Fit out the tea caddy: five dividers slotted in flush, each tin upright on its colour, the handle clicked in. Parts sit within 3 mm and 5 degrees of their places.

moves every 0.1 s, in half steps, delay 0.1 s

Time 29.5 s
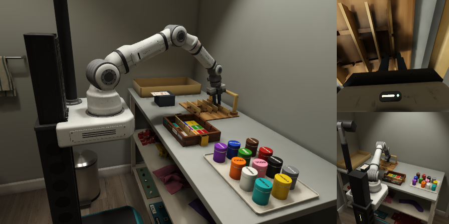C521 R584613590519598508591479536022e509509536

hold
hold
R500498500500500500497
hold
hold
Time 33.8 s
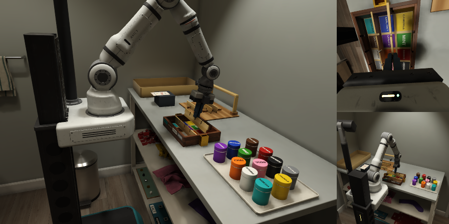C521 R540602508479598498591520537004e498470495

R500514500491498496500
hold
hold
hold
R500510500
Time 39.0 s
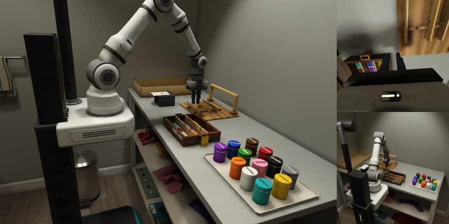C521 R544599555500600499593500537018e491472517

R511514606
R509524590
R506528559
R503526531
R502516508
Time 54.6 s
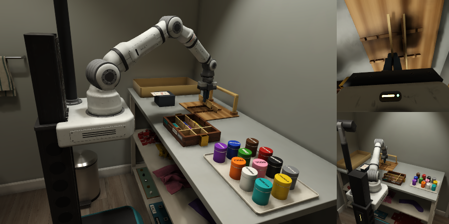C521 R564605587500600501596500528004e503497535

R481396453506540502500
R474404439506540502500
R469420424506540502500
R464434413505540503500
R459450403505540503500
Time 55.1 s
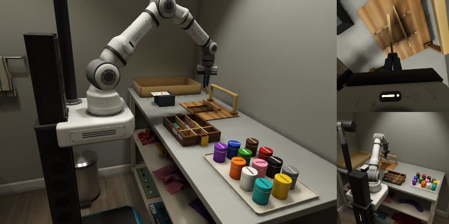C521 R559579574501600507600500493004e493476521

R457462399505538503500
R455474395505538503500
R456484393504540505500
R456494393504540505500
R456500393506540506500
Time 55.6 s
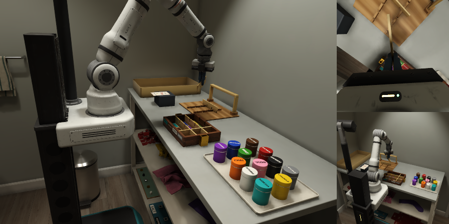C521 R548570548501599512591504459004e480460504

R456510393506538506500
R456520393506538506500
R459538400506538506500
R461552408506540506500
R468572423506540506500
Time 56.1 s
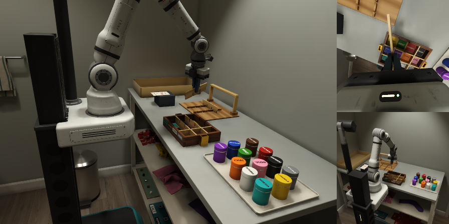C521 R538574520501598517571511430004e471454490

R475588437503538507500
R483594457503536507500
R490590476504532505500
R493568488504524505500
R496544495502514504500
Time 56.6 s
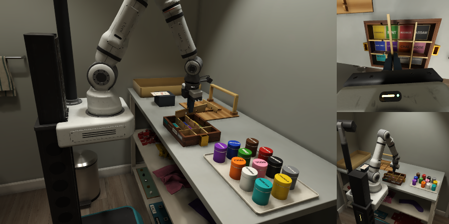C521 R532596506502598521543518412004e483459486

R498520499
R500506500500502500500
hold
hold
hold
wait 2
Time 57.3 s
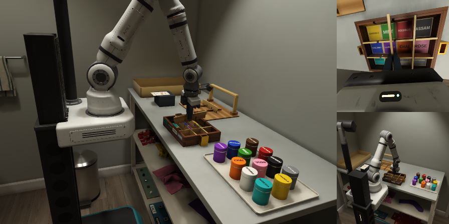C521 R532602505502598522537520409004e488462486

R500508500
R498514499
R497512498
R494506498
R496504499499500504500
R499508502498498511500
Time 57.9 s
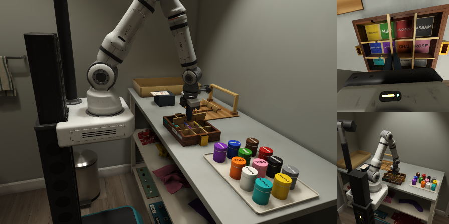C521 R531604505502598522537520409004e490463487

R500512500495496514500
R502512501495496511500
R500508500497498508500
hold
hold
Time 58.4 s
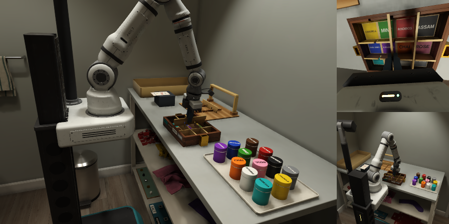C521 R532607505493598519537520409004e494466488

hold
R500510500
R500518500
R502518501
R502512501
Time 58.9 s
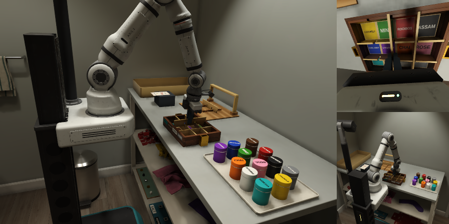C521 R532609505492598519537521409004e496468488

R501506498
R501504496
R502504494
R502504494
R502504494
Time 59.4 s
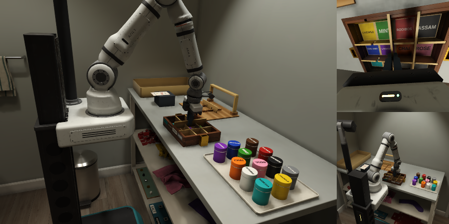C521 R532610505492598519537521409004e497469488

hold
R502502494497500498500
R502502494495500497500
R501504496489500495500
R501504498487500494500
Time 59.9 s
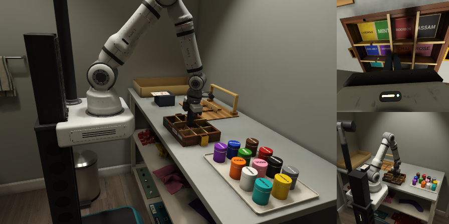C521 R532611504493598518537519409004e497469488

R501504498491500496500
R501500498497500498500
hold
hold
R500506500486500495500
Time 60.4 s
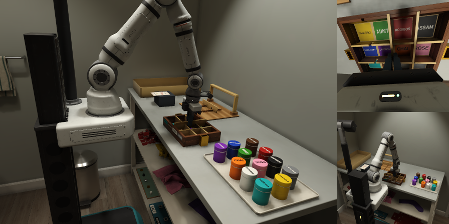C521 R532611504495599512537513408004e497468490

R500512500477500492500
R501516503481500492500
R501516503
R499514502
R499510502
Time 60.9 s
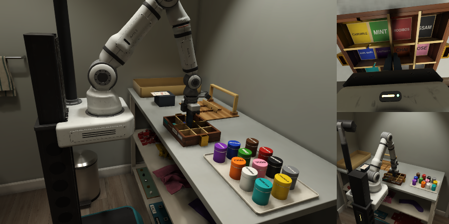C521 R532615504500600500537500407004e497470495

hold
R499502502
hold
hold
R499502502501500498514
hold
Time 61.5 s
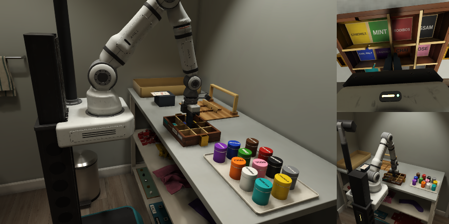C521 R532616504500600500537500407004e498471495

hold
hold
R500498500
hold
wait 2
R500476500500492500500
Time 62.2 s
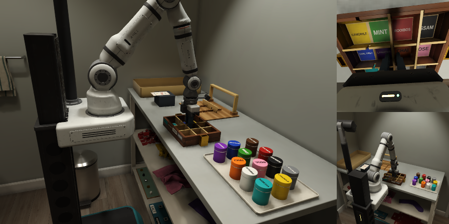C521 R532616505501600500537500407018e498471496

R500448500500482500500
R500414500500470500500
R502398504500464500500
R514398526500460500500
R526410551499460502500
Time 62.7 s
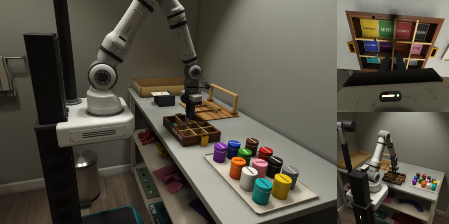C521 R532600505501600501554500416018e486461493

R541434576499460502500
R548456590500460500500
R551474600500458500500
R553484603500458500500
R553492603500460500500
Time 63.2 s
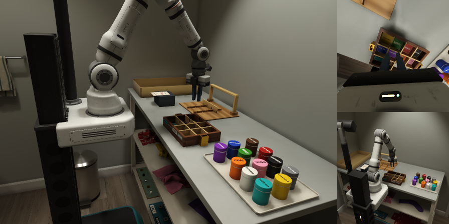C521 R542584524500600500581500441018e481460499

R553496603500460500500
R553500603500460500500
R553504603501460498500
R553508603501460498500
R553512603501460498500
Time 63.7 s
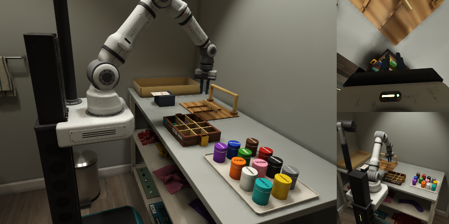C521 R555583552500600499597500474018e491470513

R552518602500460500500
R551528600502460501500
R549540596502460501500
R546552589501460498500
R537566571501462498500
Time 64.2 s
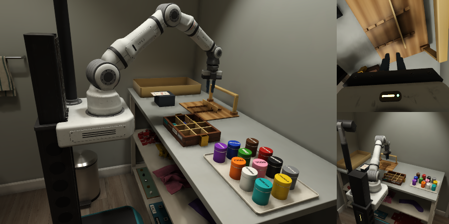C521 R568589578499600500599501510018e502489528

R526574551501466498500
R515562527501476498500
R508542510501484498500
R502518501
hold
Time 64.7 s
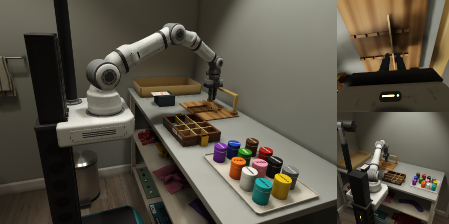C521 R574605590500600500593500536018e508507537

hold
hold
hold
R498514503
R496530507
R497544508
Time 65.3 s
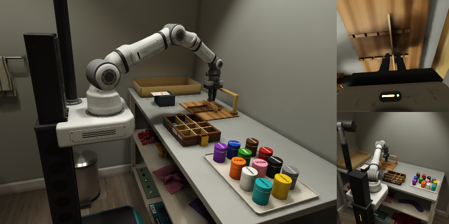C521 R574606590500600500593500537018e508508537

R498546506
R498536503
R499520502
R500506500
hold
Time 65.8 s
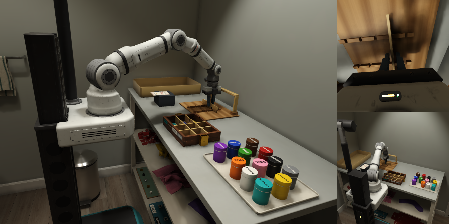C521 R574616591500600500593500537018e510514539

R498498499502500501482
hold
R500500500500500500500
R500500500
hold
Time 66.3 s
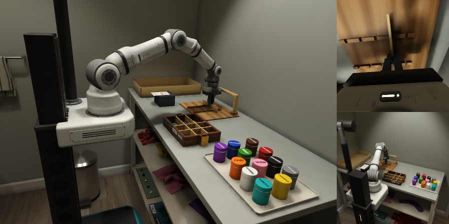C521 R574616591500600500593500537005e510514539

hold
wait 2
R500486500
R500468500500502500500
R499440497498512499500
R497418493498526496500
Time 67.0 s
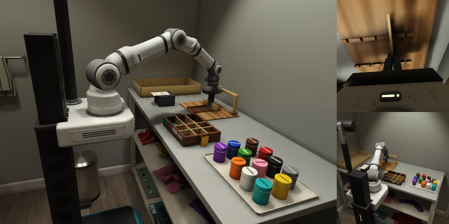C521 R574613591500600500593500537004e509512539

R490398483498534496500
R482392473496538495500
R473396458496540495500
R465406448498540496500
R457418432498538496500
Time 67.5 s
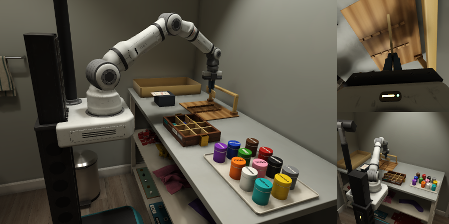C521 R570588586504600497600496508004e502493533

R449432422498538496500
R443448413496540495500
R442462408497540493500
R438474405499538494500
R435484403499538494500
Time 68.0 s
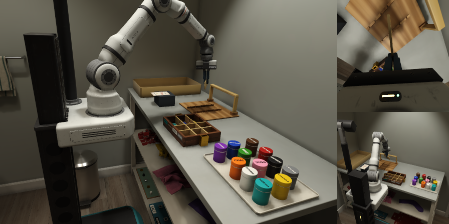C521 R558572565508600494596491473004e487471519

R435492403499540494500
R436500401500540493500
R437510404500538493500
R438522405500538493500
R441538412500538493500
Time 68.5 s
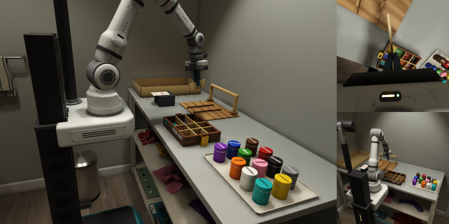C521 R541571540511599491580486441004e472457504

R445554417500538493500
R455574431500538493500
R465588445501538491500
R476594464501536491500
R485588480503532492500
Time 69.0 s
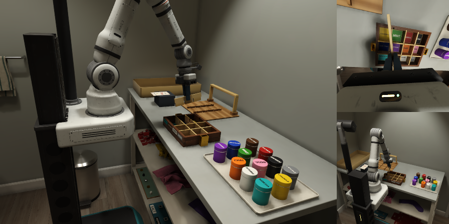C521 R529587520515598487554481418004e471456500

R492566490503524495500
R498542496502516497500
R500518500
hold
R500500500
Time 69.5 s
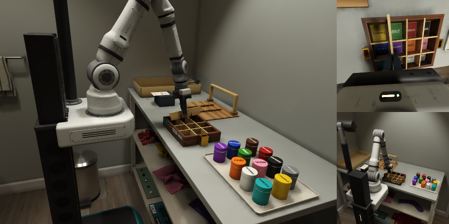C521 R527602517517598486537480409004e481462505

hold
hold
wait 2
R499506497
R498514496498502499500
R496512495
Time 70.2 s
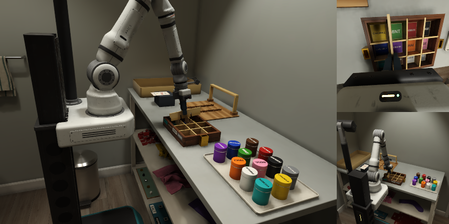C521 R527604517517597485536480409004e482462506

R495506497499500502500
R497504498498500506500
R499508497496502509500
R501512498494504513500
R503512499494502513500
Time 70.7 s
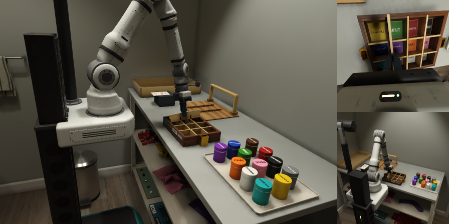C521 R527606516513598483536480409004e484464507

R500508500
hold
hold
hold
R500510500
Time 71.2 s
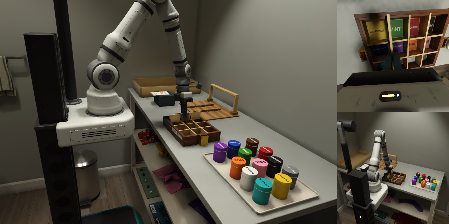C521 R527607517508598481537479409004e487466508

R502518501
R502518501
R502512501
R499506502
R498504503
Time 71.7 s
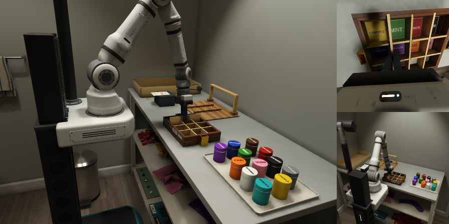C521 R527610517508598481537479409004e489468509

R498504506
R498504506
R497504505
R498502503
R498502503503500502500
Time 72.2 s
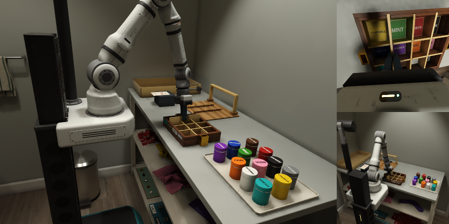C521 R527611518508598481536479409004e489468510

R498502503506500502500
R499504502509500504500
R500504500513500506500
R500502500509500504500
hold
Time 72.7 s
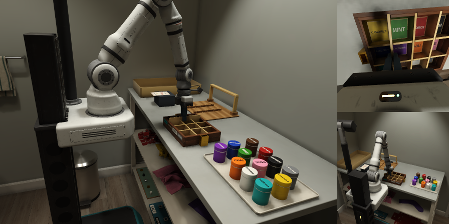C521 R527612518505599488537487408004e490468508

hold
hold
R500506500513500506500
R501512498523502508500
R502516497518502505500
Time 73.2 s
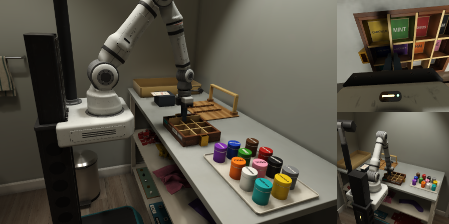C521 R527612518502600494537494407004e491468506

R502516497
R501516498500500500500
R501512498
R501506498
hold
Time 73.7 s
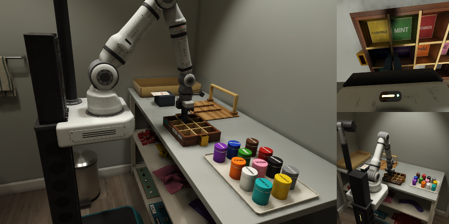C521 R527616518500600500537500407004e495470504

hold
R501502498498500499514
hold
hold
hold
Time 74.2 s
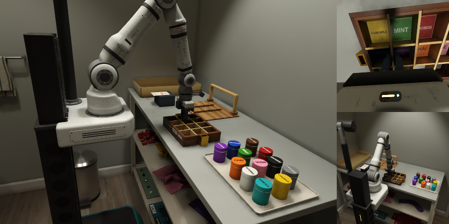C521 R527616517501600499537499407018e495471504

hold
hold
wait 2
R500474500
R501448496
R506422484500498500500
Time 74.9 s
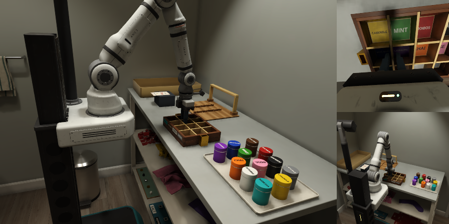C521 R527613518501600499537499407018e494469504

R511414469500494500500
R525436437500488500500
R534468407500484500540
R542490391499482502540
R543498389499480502540
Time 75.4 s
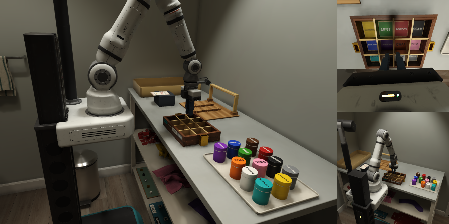C521 R534597499501600500547500412023e484460489

R541500390500480500540
R542502388500482500532
R542502388497482501500
R543502389497482501500
R543500389498480499500
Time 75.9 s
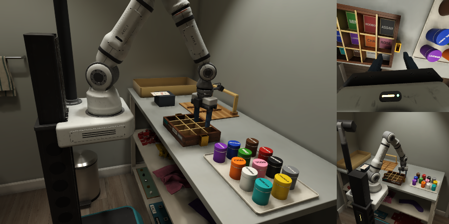C521 R544597474500600500560500420064e489463478

R543500389500480500500
R542500388500482500500
R543502389498482499500
R543502389498482499500
R543500389497482501500
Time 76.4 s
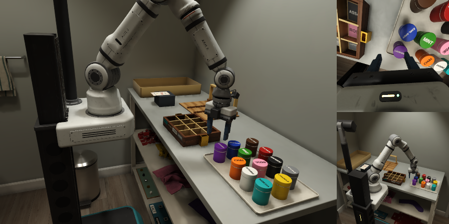C521 R556597442500600501574500433064e496470460

R543500389497482501500
R542500391498480499500
R542500391500480500500
R542500388500482500500
R543502389500482500500
